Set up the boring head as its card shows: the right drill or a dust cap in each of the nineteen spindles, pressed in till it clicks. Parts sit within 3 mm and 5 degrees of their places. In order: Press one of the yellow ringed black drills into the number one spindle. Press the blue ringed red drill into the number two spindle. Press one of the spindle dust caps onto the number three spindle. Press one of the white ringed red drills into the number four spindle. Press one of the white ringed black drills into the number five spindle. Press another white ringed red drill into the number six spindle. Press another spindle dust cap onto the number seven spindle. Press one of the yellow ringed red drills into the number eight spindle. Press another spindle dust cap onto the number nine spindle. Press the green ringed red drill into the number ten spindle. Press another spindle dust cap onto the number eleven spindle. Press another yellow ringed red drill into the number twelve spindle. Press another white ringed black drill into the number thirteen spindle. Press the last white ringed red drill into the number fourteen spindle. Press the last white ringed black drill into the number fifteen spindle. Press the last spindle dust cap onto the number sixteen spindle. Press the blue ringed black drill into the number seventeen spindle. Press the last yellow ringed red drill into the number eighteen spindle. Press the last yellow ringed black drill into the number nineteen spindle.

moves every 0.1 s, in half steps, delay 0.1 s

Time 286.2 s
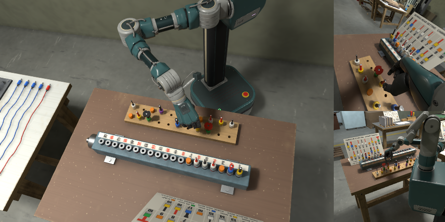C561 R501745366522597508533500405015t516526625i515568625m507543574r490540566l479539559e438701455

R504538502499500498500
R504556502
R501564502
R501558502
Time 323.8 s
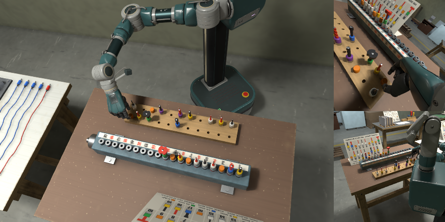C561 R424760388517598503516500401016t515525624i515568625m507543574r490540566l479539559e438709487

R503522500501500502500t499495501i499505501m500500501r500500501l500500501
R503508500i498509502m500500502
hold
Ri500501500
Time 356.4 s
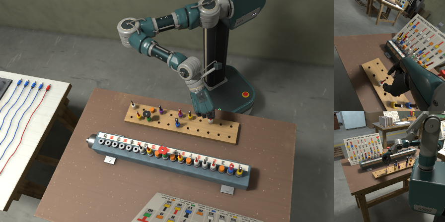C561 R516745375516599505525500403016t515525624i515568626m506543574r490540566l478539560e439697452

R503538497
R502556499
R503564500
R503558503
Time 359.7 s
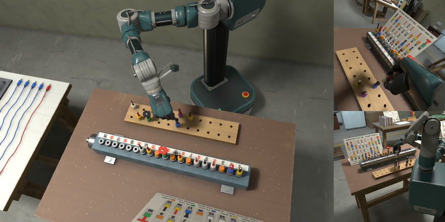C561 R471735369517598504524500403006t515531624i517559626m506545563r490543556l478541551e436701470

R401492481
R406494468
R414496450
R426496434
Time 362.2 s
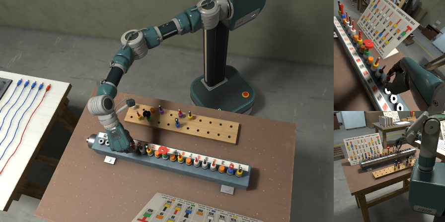C561 R436741339517599504524500403006t518532624i516560626m507545563r490543556l478541551e443702439

R503508503
R501510502
R501512502
R501516502
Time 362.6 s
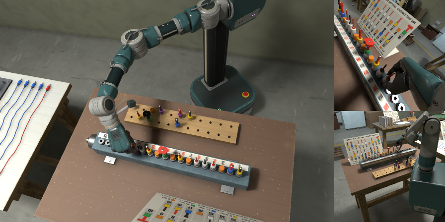C561 R436742339517598503524499403006t518532624i516560626m507545563r490543556l478541551e443702439

R501520502
R501524502
R500526500t501527489i505472487
R502500499501500502500
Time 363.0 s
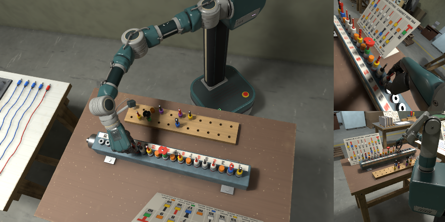C561 R436743340518598502524498403006t518532624i517560626m507545563r490543556l478541551e443702439

hold
hold
hold
hold
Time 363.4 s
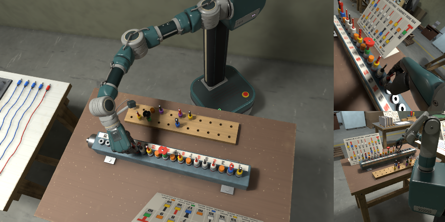C561 R437743339517598503524499403006t518530624i516558625m507545563r490543556l478541551e443702439

hold
R501494502501500502500
R500488503
hold
hold
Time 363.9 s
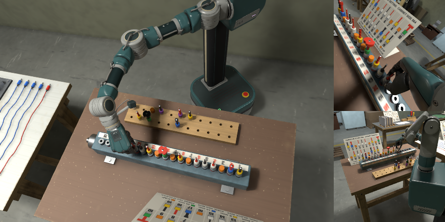C561 R436743339517599504524500403007t517530624i516559625m507545563r490543556l478541551e443702439

hold
Rt500515495i502486495
R501492502t501500500i500499500
Rt500499500i500501500
R500492503t500499500i500501500
R500494503t500499499i500502499
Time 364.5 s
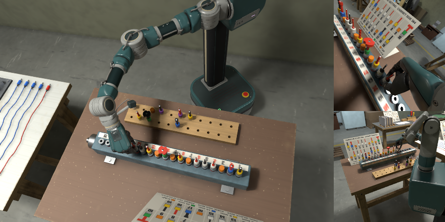C561 R436742339517599504524500403010t518528625i516560626m507545563r490543556l478541551e443701439

R503490503t500498500i500502500
R503468503t499496500i499507500m500500502r500498504l500500502
R503442503t498497500m500499507l500499503
R501418507t498499500m500500505r500498507l501498506
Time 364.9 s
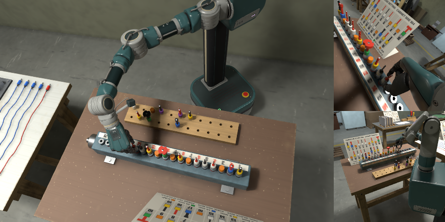C561 R436739339517599504524500403013t517526624i515564626m507545563r490543556l478541551e443701439

R500408518m500500503r500500504
R494440553500504500500t499501500m500499504r500500504l500500503
R490484589500506500500l500500502
R485516611500508500500m500499504r500500502e464508614
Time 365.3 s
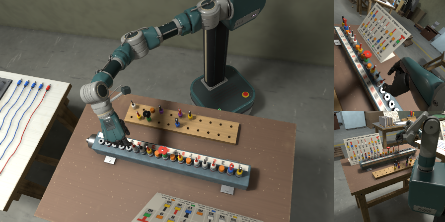C561 R436723344516599503523499403016t515525624i515569626m507544569r490541563l478540557e443701440

R488530611502508499500
R490538607502510499500m500501502r500499501l501500501
R490540604502510499500
R489540606500510497500r500499501
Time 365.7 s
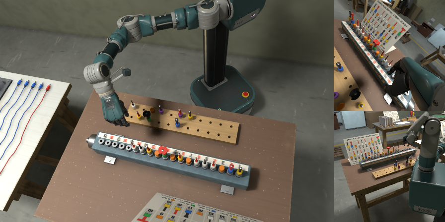C561 R432728366516599502516500401016t515525624i515568626m507543573r490541565l479539559e436702466

R489538603500510497500
R489540603500508500500
R491542596500506500500
R492544576502504499500
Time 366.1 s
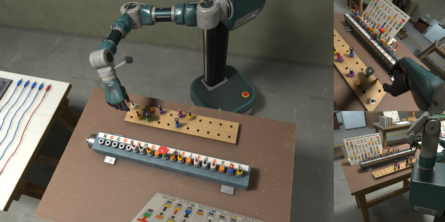C561 R429737389517599501509499400016t515525624i515568626m507543574r490540566l479539559e438706490

R497540551
R500524524
hold
hold
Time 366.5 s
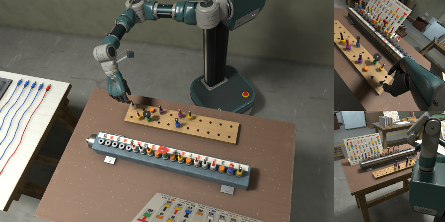C561 R427745401518598501507499400016t515525624i515568626m507543574r490540566l479539559e441710501

hold
hold
R504518499
R506540498500502503500e500520494
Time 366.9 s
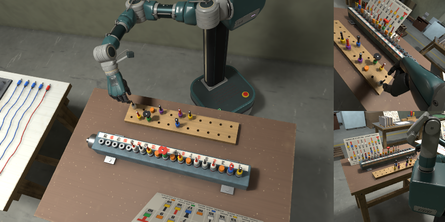C561 R427745401518598501507500400016t515525624i515568626m507543574r490540566l479539559e441710501

R505558496e503530497
R505566496
R503558500500500500500
R503540500
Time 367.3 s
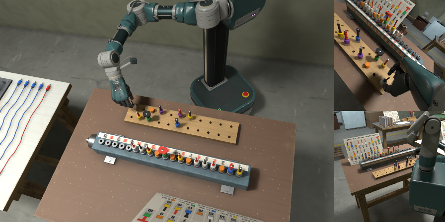C561 R428756400517599501507500400016t515525624i515568626m507543574r490540566l479539559e442715501

R503520500
hold
R503500500
hold
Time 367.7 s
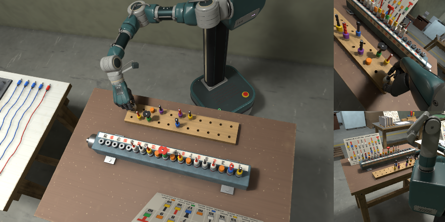C561 R428762400517599501506500400016t515525624i515568626m507543574r490540566l479539559e442717501

hold
hold
hold
R504498499
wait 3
R502500499t500505500i501494500
R502502499
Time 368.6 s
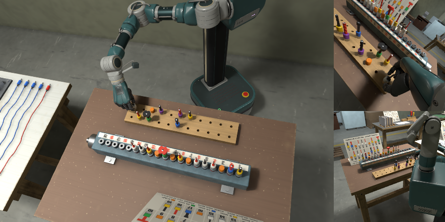C561 R428762400517599501506500400016t515525624i515568626m507543574r490540566l479539559e442717501

R502502499i501494500
R503502500t500504500i500494500
R503502500t500499500i500494500
Rt500509498i501490497m499500499r500500499
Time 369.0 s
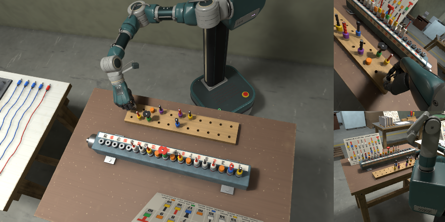C561 R428762400517599501506500400008t515530625i515562626m507543574r490540566l479539559e442717501

Rt502519494i504481492m500500497r500500497l500500498
Rt503529488i505474487
R503494500t503528489i504475488m500500497r500500497l500500497
R503484500t503528489i504474488m500500497r500500497
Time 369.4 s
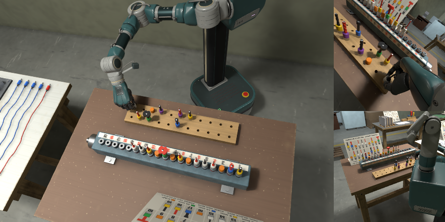C561 R428762400517599501506500400005t515531624i517560625m507544571r491540563l479539557e442717501

R502462499m500500497l501501498
R503442495m500500497r500500497l501501498
R503426473
R502420448m500500497r499500497l500500498
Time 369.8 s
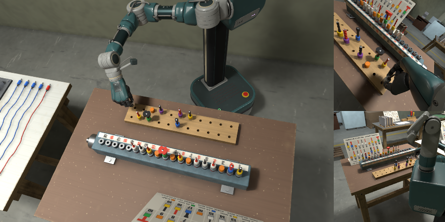C561 R428751398517599501506500400006t515531624i516560625m507544567r491540560l479540554e441713499

R502434421
R504454404m500500497r500501498l500500498
R504470395
R504478393
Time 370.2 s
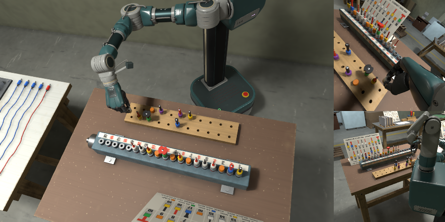C561 R428741382517598501507500400006t515531624i516560625m507544565r490540557l479540552e437707486

R504480393m500501498r499501499l500501499
R504480393
R503482394500500500500
R504488398t504528489r500502499
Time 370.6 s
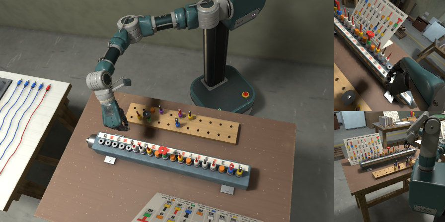C561 R429737356518598502507501400006t515531624i516560625m507545562r490541556l478541551e438703457

R504498417
R503506439
R501504470
hold
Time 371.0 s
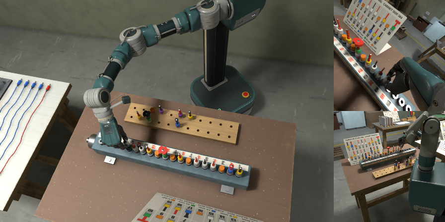C561 R430737342518598502507501400006t515531624i516560625m507545562r490543556l478541551e441702444

hold
hold
hold
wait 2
R500498506
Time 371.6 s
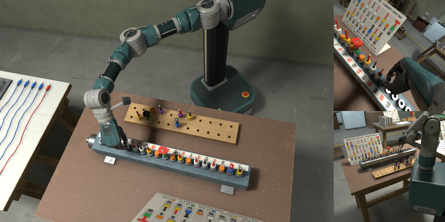C561 R429737342518598502507500400006t515531624i516560625m507545562r490543556l478541551e442702443

hold
hold
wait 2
R503500500
R504504502
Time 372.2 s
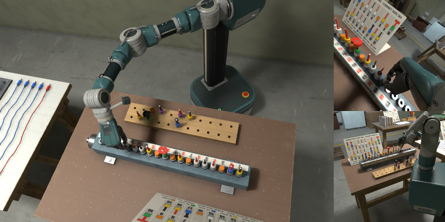C561 R429737342518598502507500400006t515531624i516560625m507545562r490543556l478541551e441702443

R504508502
R503508503
R501508502
R501508502
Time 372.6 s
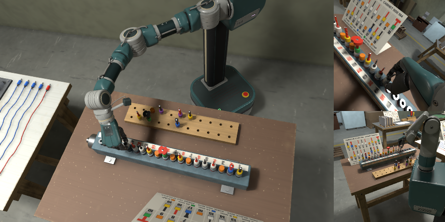C561 R429739342518598502507500400006t515531624i516560625m507545562r490543556l478541551e441702443

R503510503
R503510503
R501510502
R501508502
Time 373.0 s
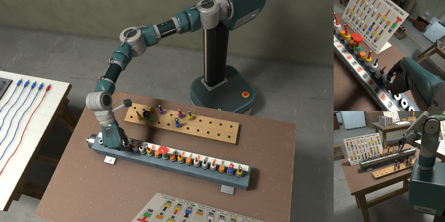C561 R429742342518598502507500400006t515531624i516560625m507545562r490543556l478541551e441703444

R503510503
R503512503
R501516502
R501520502
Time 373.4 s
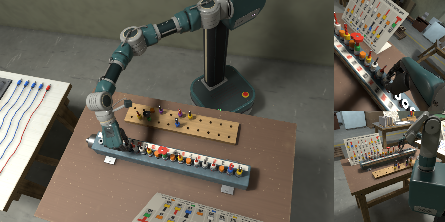C561 R429743342518598501507500400006t515531624i516560625m507545562r490543556l478541551e441702444

R501524502
R501528502
R502500499501500502500
R503498500
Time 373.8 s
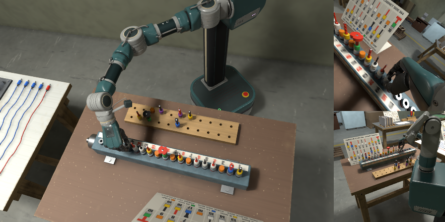C561 R429744342518598500506499400006t516531624i516559625m507545562r490543556l478541551e441703443

hold
R503498503
hold
hold
R503492503501498502500
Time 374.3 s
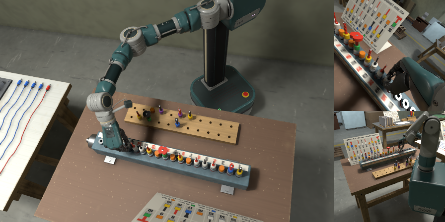C561 R429743342518598501506500400006t516530624i516559625m507545562r490543556l478541551e441703444

R503488503
R503488503500500500500
hold
R503488503
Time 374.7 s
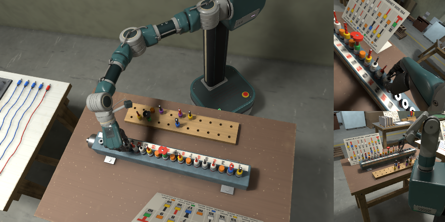C561 R429743342517598502507500400007t516530624i516559625m507545562r490543556l478541551e441702444

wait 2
R503490503t501515495i502486495
Rt501500500i500499500
R503492503t500499500i500501500
Rt500499500i500501500
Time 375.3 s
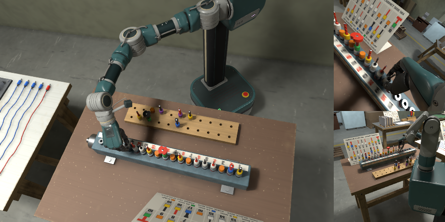C561 R429742342517598501507500400009t516529625i516560626m507545562r490543556l478541551e441702444

R500500503t500499500i500502500
R500494503t500498500i500502500
R501472504t499495500i499506500m500499504r500498504l500500502
R503446503t499497500r500499504l500499503
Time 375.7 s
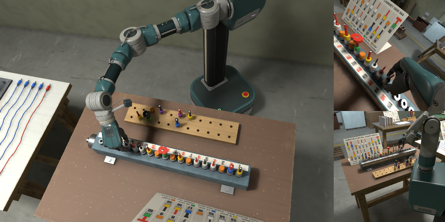C561 R429741342517598501507500400012t516527625i515563626m507545562r490543556l478541551e441702444

R503422503500502500500t499499500i500504500m500499508r500498507l501498506
R505412512500506500500m500500504
R516438539500518500500r500500503l500500503
R527474567499528498500m500500502r500500502l500500502
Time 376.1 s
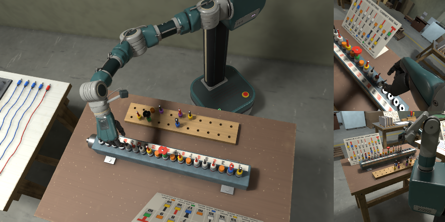C561 R430725343518598500503500400016t515525625i515568626m507543569r490541563l479539557e442701442

R529502578499534498500m499501503r500500502l500500502e475504602
R529516573500534497500m499500502e484506594
R528524563499534496500m500500502r500500502e490504583
R527524559499534496500m500500502
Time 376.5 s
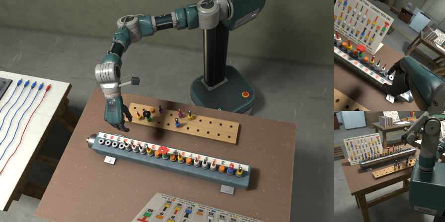C561 R436726359518598495479499402016t515525625i515568626m506544572r490541565l479540559e437702462

R526524557499534496500m500500502
R525522556500536497500
R525520556499536498500
R525522556499534498500
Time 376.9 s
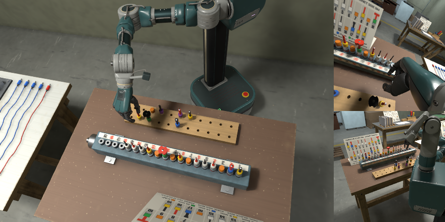C561 R440731371518598489454499411016t515525625i515568626m506543574r490541566l479540559e436701478

R524524558499534496500e508504552
R527526561499536496500
R529532567500536497500
R532536570500532497500
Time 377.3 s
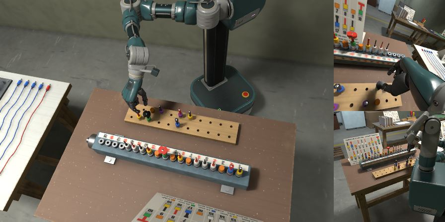C561 R445737383517597483432499426016t515525625i515568626m506543574r490541566l479540559e438700490

R527538559500522497500
R519536540500514500500
R511524519
hold
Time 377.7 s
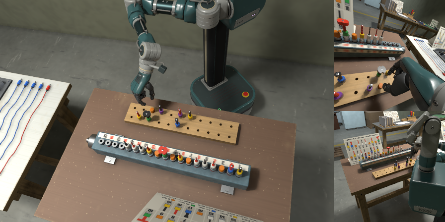C561 R450744394515597481422499437016t515525625i515568626m506543574r490541566l479540559e441701500

hold
hold
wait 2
R503500497
hold
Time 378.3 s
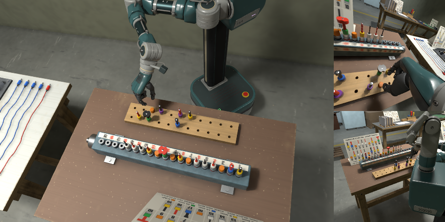C561 R450745395515597481422500437016t515525625i515568626m506543574r490541566l479540559e441701501

R502500499
hold
hold
R504520499e497514497
R504544499
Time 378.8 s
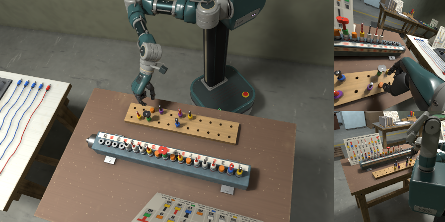C561 R450745394515597481422500437016t515525625i515568626m506543574r490541566l479540559e441702501

R504566499
R503576500
R503566500
R503548500500500500500
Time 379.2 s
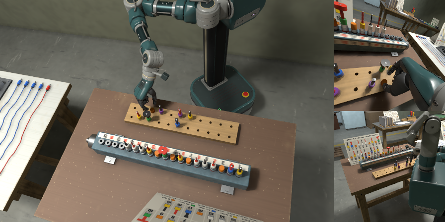C561 R450758394515597481422500437016t515525625i515568626m506543574r490541566l479540559e441704500

R503524500
R503508500
R503500500
hold
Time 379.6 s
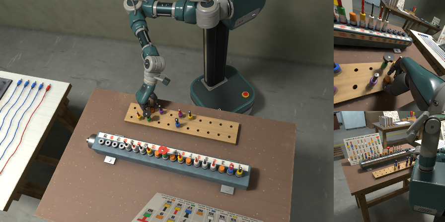C561 R450764394515597481422500437016t515525625i515568626m506543574r490541566l479540559e440706500

Rt500504500i500497500
R503500500t500506500i500494500
R503502500t500506500
Rt500505500i500494500
Rt500502499i500497499
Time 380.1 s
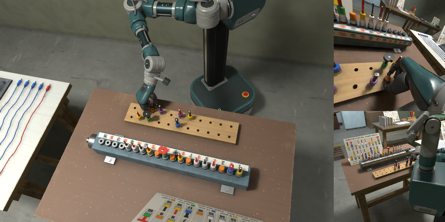C561 R450764394515597481422500437009t515530625i515564626m506544574r490541566l479540559e440706500

Rt501512496i502488496m500500499r500500498l500500499e500508500
R501502502t502522492i504478491m500500497r500500497l500500497
Rt503529489i505473488r500500497l501500497
R503498500m500500497r500500497
